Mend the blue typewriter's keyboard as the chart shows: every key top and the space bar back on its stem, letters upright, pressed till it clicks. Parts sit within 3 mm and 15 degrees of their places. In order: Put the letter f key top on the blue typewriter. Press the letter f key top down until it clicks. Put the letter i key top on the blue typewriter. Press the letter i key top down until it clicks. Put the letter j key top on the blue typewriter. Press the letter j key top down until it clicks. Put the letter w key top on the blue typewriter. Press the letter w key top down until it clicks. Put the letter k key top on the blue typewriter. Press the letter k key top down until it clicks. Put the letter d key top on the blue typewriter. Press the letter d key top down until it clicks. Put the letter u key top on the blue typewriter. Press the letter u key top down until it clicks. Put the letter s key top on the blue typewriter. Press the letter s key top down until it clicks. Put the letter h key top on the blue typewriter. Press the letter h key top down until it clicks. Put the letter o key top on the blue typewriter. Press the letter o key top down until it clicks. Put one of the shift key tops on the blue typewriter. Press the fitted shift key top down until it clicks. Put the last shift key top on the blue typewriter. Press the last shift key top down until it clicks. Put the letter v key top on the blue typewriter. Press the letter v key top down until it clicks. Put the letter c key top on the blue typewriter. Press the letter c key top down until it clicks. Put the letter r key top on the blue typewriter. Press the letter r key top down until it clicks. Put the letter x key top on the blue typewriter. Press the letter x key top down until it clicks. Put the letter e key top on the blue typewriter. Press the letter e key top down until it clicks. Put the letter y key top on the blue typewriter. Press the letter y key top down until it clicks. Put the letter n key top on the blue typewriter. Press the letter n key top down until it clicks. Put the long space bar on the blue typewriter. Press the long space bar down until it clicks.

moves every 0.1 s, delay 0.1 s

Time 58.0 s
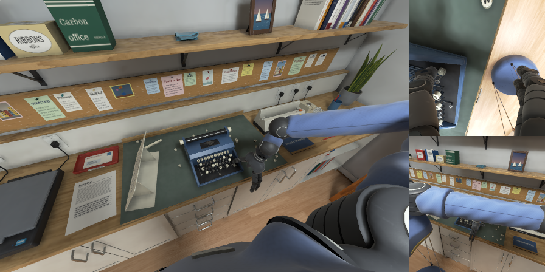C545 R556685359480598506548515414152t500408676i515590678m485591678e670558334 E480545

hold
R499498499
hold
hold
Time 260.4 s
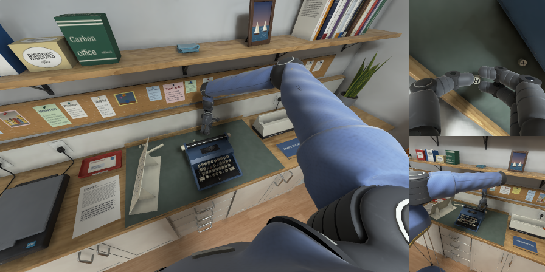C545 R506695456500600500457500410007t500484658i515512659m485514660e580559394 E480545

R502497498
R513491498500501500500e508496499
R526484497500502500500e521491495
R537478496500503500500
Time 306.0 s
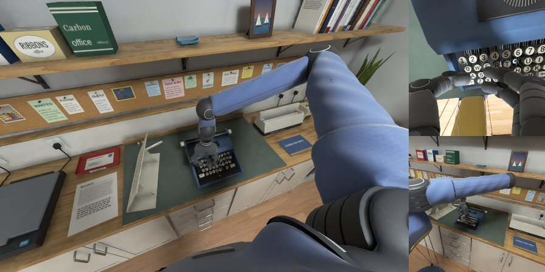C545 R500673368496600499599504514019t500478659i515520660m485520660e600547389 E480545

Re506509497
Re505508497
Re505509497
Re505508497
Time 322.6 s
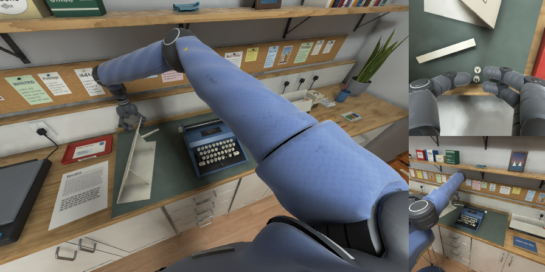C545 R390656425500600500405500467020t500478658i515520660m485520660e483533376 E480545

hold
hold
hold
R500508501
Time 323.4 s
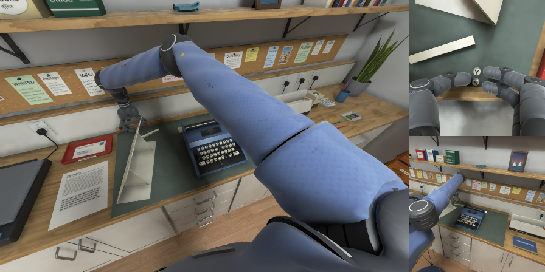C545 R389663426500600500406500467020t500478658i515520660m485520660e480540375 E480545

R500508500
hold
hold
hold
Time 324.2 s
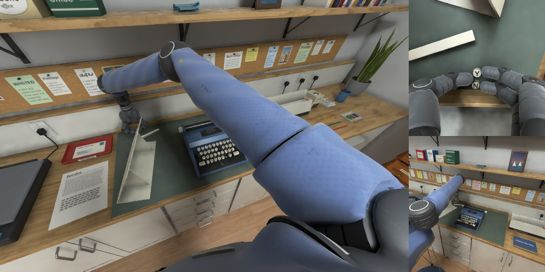C545 R388666427500600500405500467012t500482658i515517660m485517660e480542375 E480545

Rt500499500i500499500m500499500
Rt500501499i500498499m500498499
Rt500499500i500499500m500500501
Rt500502499m500499499
Rt500502499i500498499m500498499
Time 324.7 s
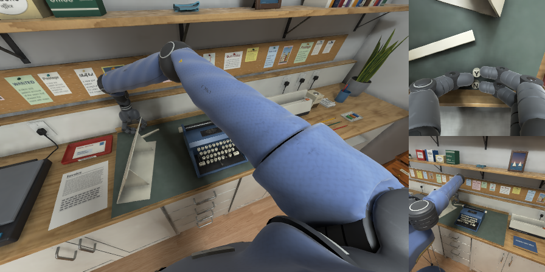C545 R388666427500600500406500467009t500483658i515514659m485514659e480542375 E480545

Rt500503499i500498499
R500497498m500498500
R500494498i500497499
R501488497
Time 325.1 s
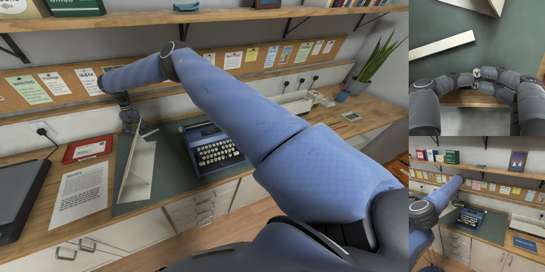C545 R388666427500600500406500467007t500484658i515514660m485513659e480542375 E480545

R502483493m500499500
R503480491i500496498
R503482491
R502487493
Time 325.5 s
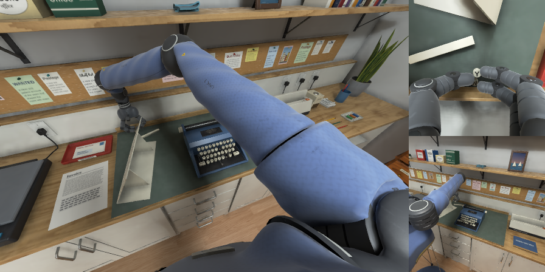C545 R389659425500600500405500467007t500484658i515514660m485511659e483536376 E480545

hold
hold
hold
hold
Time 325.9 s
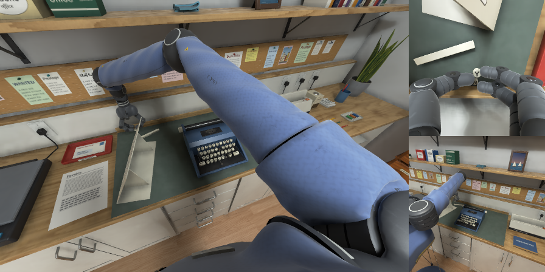C545 R390657424500600500406500467007t500484658i515514660m485511659e484535377 E480545

R510497501500491501500
R520495504499481502500e519488508
R527493507499476503500
R528493505498475503500
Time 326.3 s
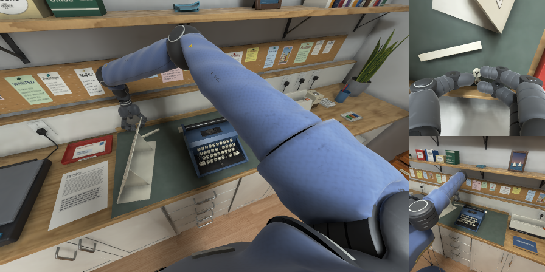C545 R394656425499600499410499456007t500484658i515514660m485511659e489531379 E480545

R534492503499473504500
R540491501500471504500
R544489496501471504500e550485515
R542488489501472504500e549487513
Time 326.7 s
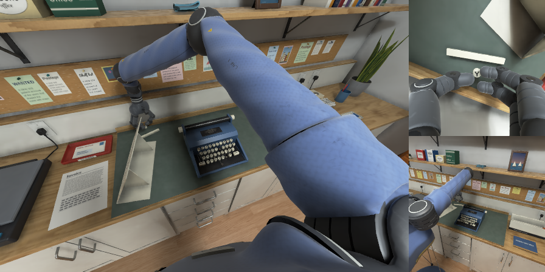C545 R410653426494600497439494421007t500484658i515514660m485511659e510520385 E480545

R539488483501473503500e544483508
R536486477501474502500e538478503
R531485470500474502500
R528483465500474501500e534487502
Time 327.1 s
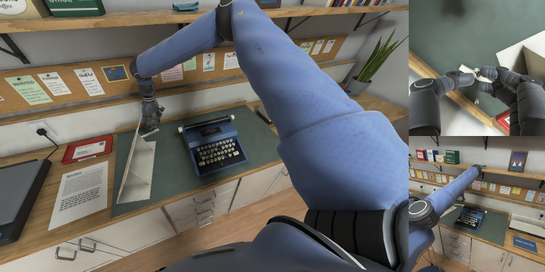C545 R426648419491600496474494404007t500484658i515514660m485511659e528511387 E480545

R528482459501473500500e532486500
R529481454502471500500e527478495
R530479450502470499500e522470490
R532478446503470498500e519468488
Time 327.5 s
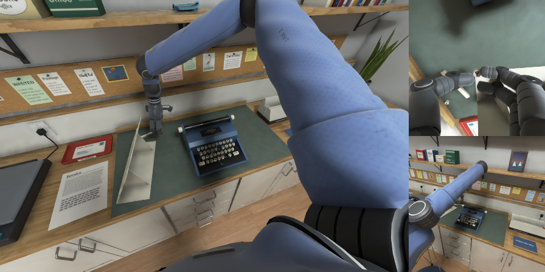C545 R438641402491600496515497401007t500484658i515514660m485511659e541500385 E480545

R535480447503471497500e519468487
R540482451503473497500e521470486
R546486457502474497500e533487494
R552489463501475497500e542497498
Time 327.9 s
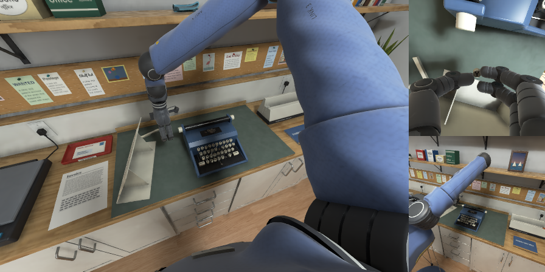C545 R454633381496600499554501416007t500484658i515514660m485511659e553488381 E480545

R558494475501473497500e546497496
R562499485501471497500e548494492
R564502491501469497500e551497491
R565505495500468498500e556500490
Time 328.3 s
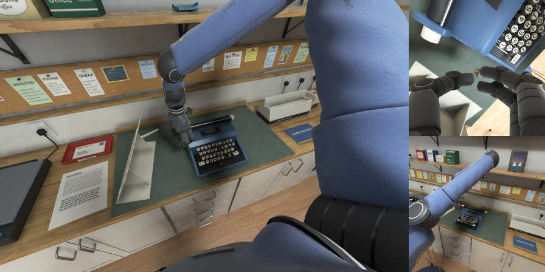C545 R479632372499600500583501444007t500484658i515514660m485511659e574486378 E480545

R565508500500465499500e558504488
R564511505500463499500e559509488
R559513508500466499500e555513488
R552515510500471499500e550517490
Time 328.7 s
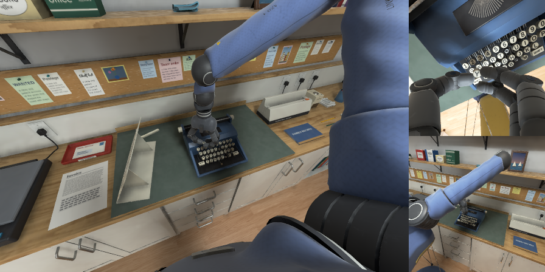C545 R505636373499600500600501491007t500484658i515514660m485511659e598489373 E480545

R538518509500479499500e542529497
R523520506501487499500e534542505
R510519503501494499500e523545510
R503516501e514536509
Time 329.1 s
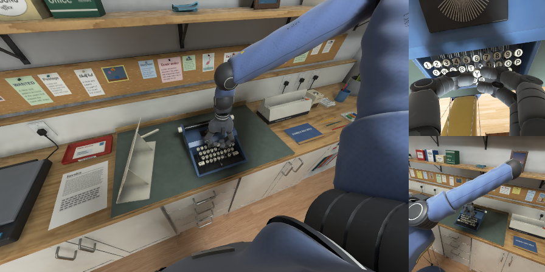C545 R520644376499600500598501518007t500484658i515514660m485511659e612503373 E480545

R499508499e506522506
R499502498
hold
hold
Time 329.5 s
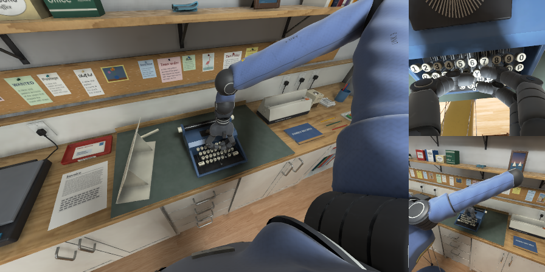C545 R520648377500600500598500519007t500484658i515514660m485511659e614509375 E480545

hold
R499499499
R498499499
hold
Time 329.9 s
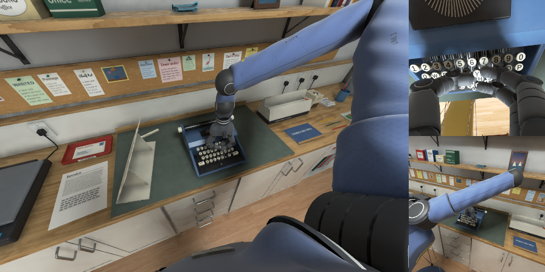C545 R520648377500600500598500519007t500484658i515514660m485511659e613509375 E480545

R498499499
hold
hold
hold
R500501499e503509501
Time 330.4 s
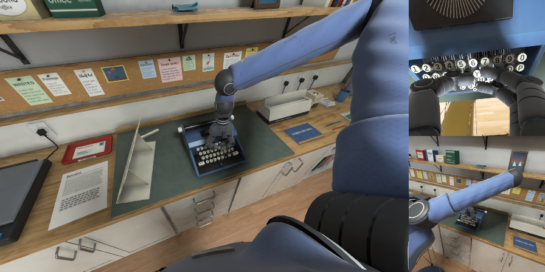C545 R520648377500600500598500519007t500484658i515514660m485511659e613509375 E480545

R500503499e505514502
Rt500502500
R499500499t500501500
hold
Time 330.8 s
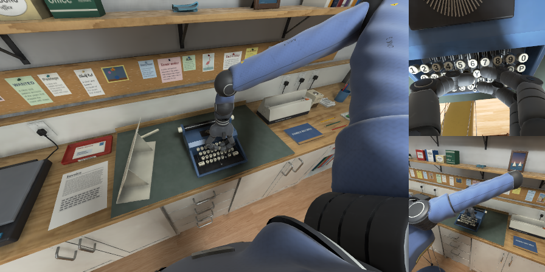C545 R520649377500600500598500519007t500484659i515514660m485511659e614512376 E480545

Ri500497499
Ri500498499
R500499499t500501500i500499500
Rt500499500i500501500m500501500
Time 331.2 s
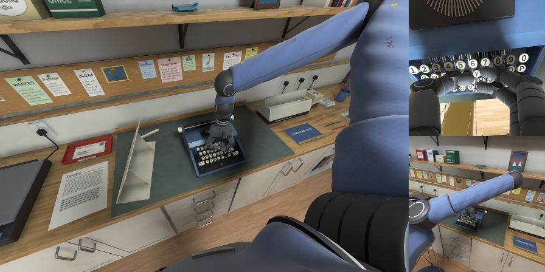C545 R520649377500600500598500519007t500484659i515514660m485511659e614512376 E480545

Rt500497500i500502500m500503500
Rt500496500i500504500m500504500
Rt500495500i500506500m500505500
Ri500506500m500506501
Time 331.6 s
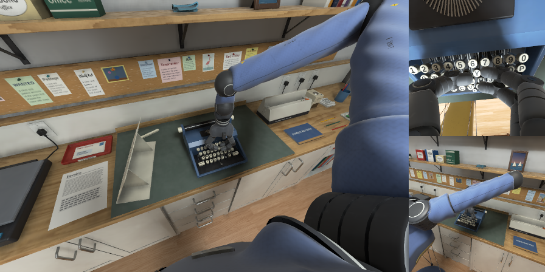C545 R520649377500600500598500519012t500481659i515516660m485514659e614512376 E480545

Ri500505500
Ri500502500
Ri500499500
R498498498500500501500i500499500m500501500
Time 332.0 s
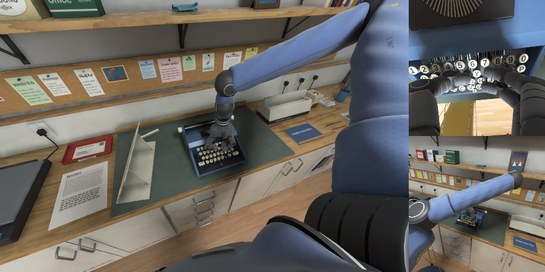C545 R520649377500600500598500519020t500478659i515521660m485519660e614512376 E480545

R494494495499500505500e521516494
R490491492498500509500t500501500e535529490
R491493492498500510500e534532489
R493497494499500508500e525526491
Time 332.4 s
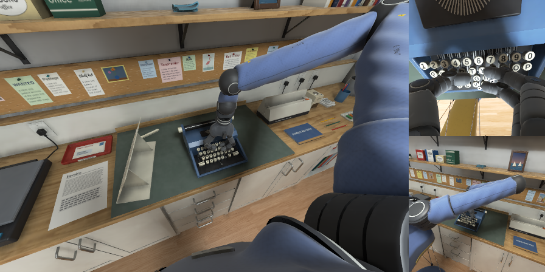C545 R517647375490600498598510518019t500478659i515520660m485520660e624520373 E480545

R495505496e516520496
R497509498e508519500
R498508499
R499506499
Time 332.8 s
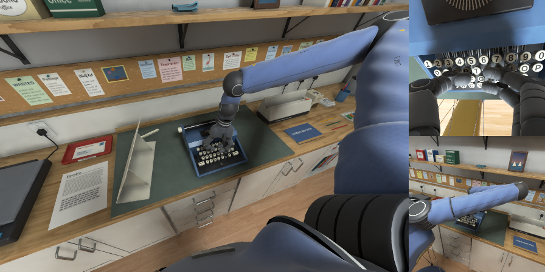C545 R515649374487599498597513519018t500479659i515519658m485520660e627526373 E480545

Ri500501503
Ri500502504
Ri500502505
Ri500503506
hold
R498497498i500504507
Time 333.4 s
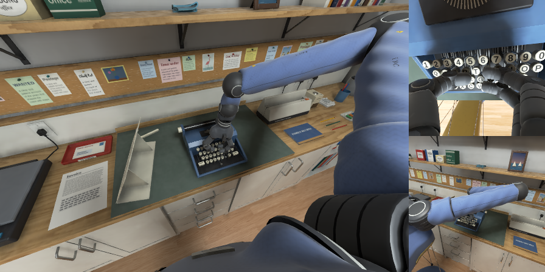C545 R515650374487599499597513518018t500479659i515518657m485520660e626526373 E480545

R498491498499500500500
R498487498500500495500i500504505
R497483498501501490500i500502502
R488477496501508490500i500499498
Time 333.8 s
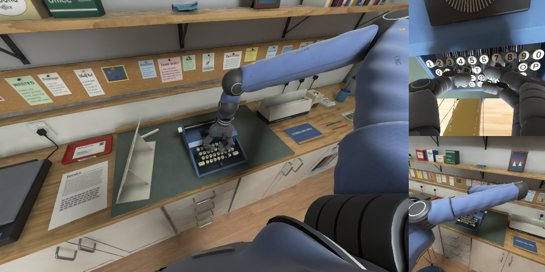C545 R515646374491600499598509518020t500479659i515522664m485520660e620521375 E480545

R477473494500517494500i500498496
R462475492500527496500e455477515
R450481493500533498500e444479517
R440485495500535499500
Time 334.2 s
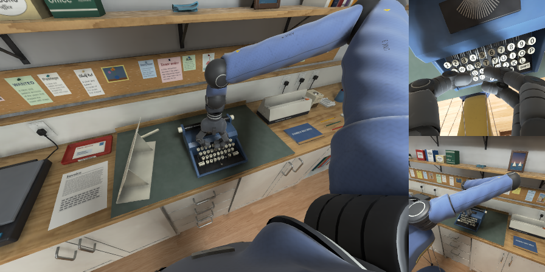C545 R504636372500600500599500489019t500479659i515520660m485520660e600511382 E480545

R436488497499535500500
R437492501499533500500
R437494505499531501500e445500512
R439497511499529502500
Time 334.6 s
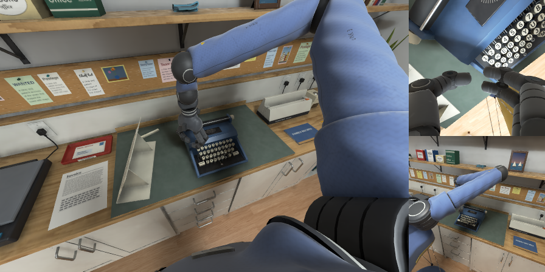C545 R479632372500600499583499444019t500479659i515520660m485520660e575508388 E480545

R441500517499527502500
R445505526499526502500
R448508534499525503500
R455512542498525503500e474523508
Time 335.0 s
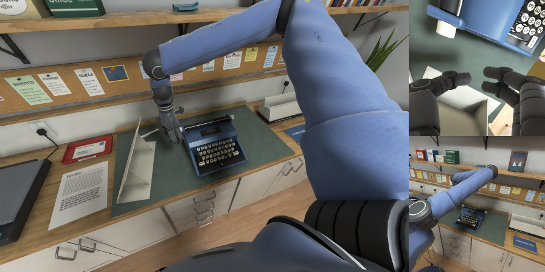C545 R455634380498600497555499416019t500479659i515520660m485520660e556514391 E480545

R463516547497526503500e478524507
R468518550497528503500
R469519551498530502500
R470518547499529501500
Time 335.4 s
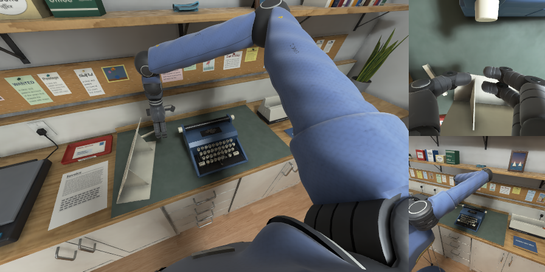C545 R438641400493600493518495402019t500479659i515520660m485520660e546524394 E480545

R472517544499529500500
R474514539500526500500e471521501
R475513534501524499500
R474511528501523498500
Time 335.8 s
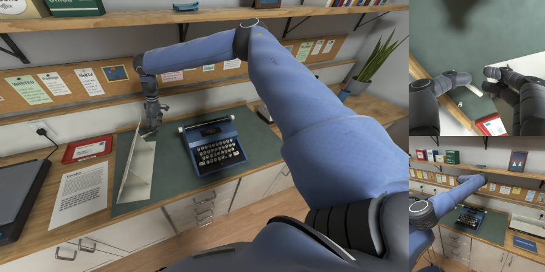C545 R426647417491599494479492403019t500479659i515520660m485520660e533533394 E480545

R471510522501523498500
R467508517501523498500
R465509511500523497500e451512489
R462508505500524496500e444505484
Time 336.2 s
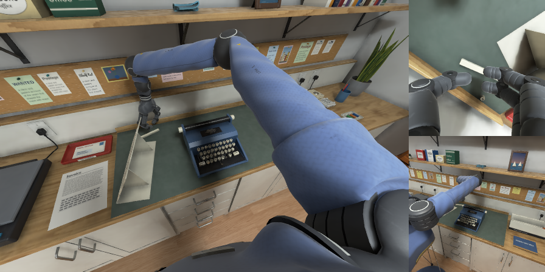C545 R413652426493600495447492415019t500479659i515520660m485520660e515539391 E480545

R460506501501524496500e442507481
R462506497502523496500e448506480
R468506494503520497500e452505480
R475503494503516497500
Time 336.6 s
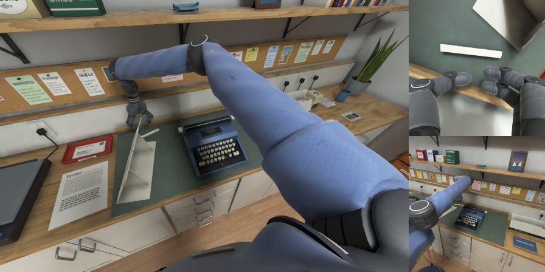C545 R398656427497600497422496438019t500479659i515520660m485520660e494540383 E480545

R481502494502512497500
R489501497502507499500
R496500498
hold
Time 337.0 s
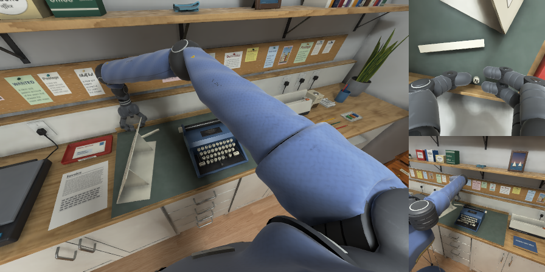C545 R391657425500600500413500450019t500479659i515520660m485520660e487542379 E480545

hold
hold
hold
hold
R501499498
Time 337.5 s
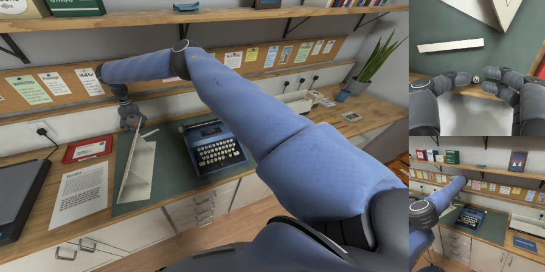C545 R391657425500600500413500450019t500479659i515520660m485520660e487542379 E480545

hold
hold
hold
R498506500
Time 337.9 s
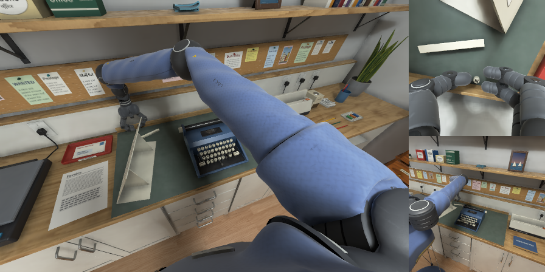C545 R391657425500600500413500450019t500479659i515520660m485520660e488542380 E480545

R497513501
R497516502
R497512504
R496510505
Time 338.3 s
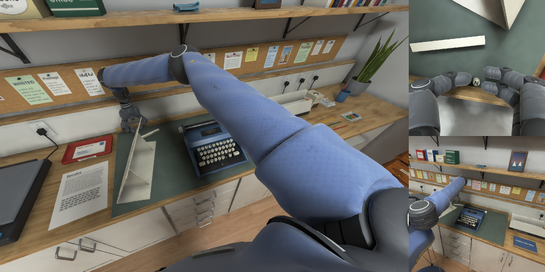C545 R391662427500600500413500450019t500479659i515520660m485520660e486545379 E480545

R496507505
R496504505
R497502503500500500500
R498501502
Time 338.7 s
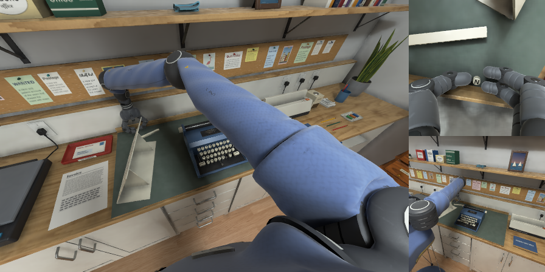C545 R389665429500600500413500450019t500479659i515520660m485520660e482549377 E480545

R499501500
R500500500
hold
hold
hold
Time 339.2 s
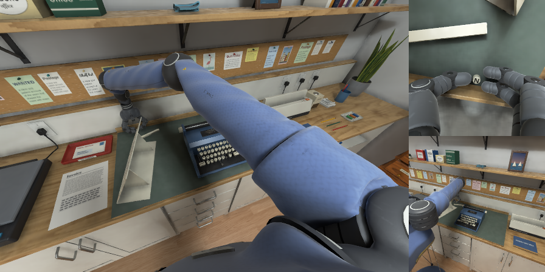C545 R389666430500600500413500450019t500479659i515520660m485520660e480550376 E480545

Rt500505500i500495500m500495500
hold
Ri500495500
Rt500499500i500499500m500500501
Rt500501499i500498499m500499500
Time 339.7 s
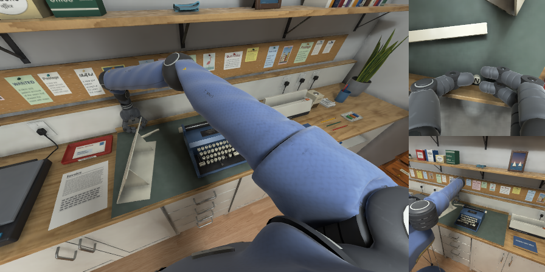C545 R389666430500600500413500450011t500482659i515515660m485516660e480550376 E480545

Rt500502500i500498500m500498500
Rt500501499m500498499
Rt500502500m500498500
R500498498t500501499m500499499
R500496498i500499499
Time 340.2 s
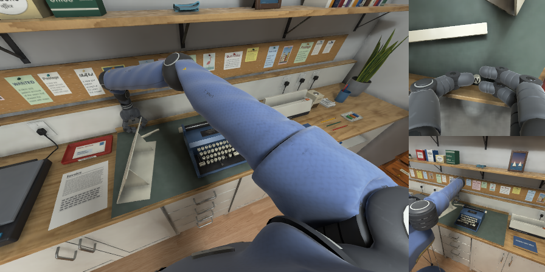C545 R389666430500600500413500450008t500484658i515514660m485514660e480550376 E480545

R501494496t500502499m500498499
R503494493
R505492490
R506489488
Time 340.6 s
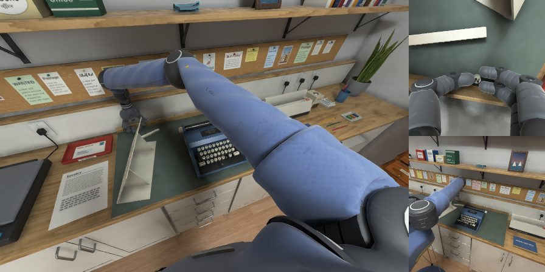C545 R389664428500600500413500450007t500484658i515513659m485515660e482549377 E480545

R506485489m500497499
R505481490
R503483492
R502490496
